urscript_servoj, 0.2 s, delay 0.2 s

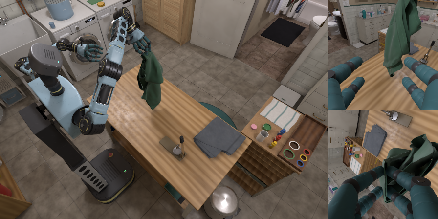R joints 131 -11 -119 33 104 -115 -88, 553 -109 612, 20 -55 -81, -36 73 -58, 0, tips 18 -5 132, 19 11 133, -19 9 132, -19 -7 131. L joints 136 114 -119 144 -71 43 -106, 410 207 491, 64 -70 -32, -73 -68 3, 63, tips 18 39 131, 19 -39 131, -19 -39 131, -19 39 131. Torso joints 892. Base. Camera -21 -810 1334, 41 40 -82, 70 -71 1
servoj([2.2892, -0.1866, -2.0812, 0.5743, 1.8167, -2.0150, -1.5384]) # right
rq_move(255) # right
set_thumb([0.018, -0.005, 0.132]) # right
set_index([0.019, 0.011, 0.133]) # right
set_middle([-0.019, 0.009, 0.132]) # right
set_ring([-0.019, -0.007, 0.131]) # right
servoj([2.3693, 1.9831, -2.0734, 2.5092, -1.2321, 0.7424, -1.8505]) # left
rq_move(112) # left
set_thumb([0.018, 0.039, 0.131]) # left
set_index([0.019, -0.039, 0.131]) # left
set_middle([-0.019, -0.039, 0.131]) # left
set_ring([-0.019, 0.039, 0.131]) # left
set_torso([0.892])
set_base([0.000, 0.000, 0.0000])

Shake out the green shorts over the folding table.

servoj([2.2931, -0.1788, -2.0785, 0.5899, 1.8185, -2.0127, -1.5288]) # right
rq_move(254) # right
set_thumb([0.019, 0.022, 0.115]) # right
set_index([0.019, -0.030, 0.104]) # right
set_middle([-0.019, -0.028, 0.104]) # right
set_ring([-0.019, 0.029, 0.105]) # right
servoj([2.2995, 1.6554, -2.0151, 2.4468, -1.3920, 0.8950, -1.4007]) # left
rq_move(113) # left
set_thumb([0.019, 0.040, 0.131]) # left
set_middle([-0.019, -0.040, 0.131]) # left
set_ring([-0.019, 0.040, 0.132]) # left
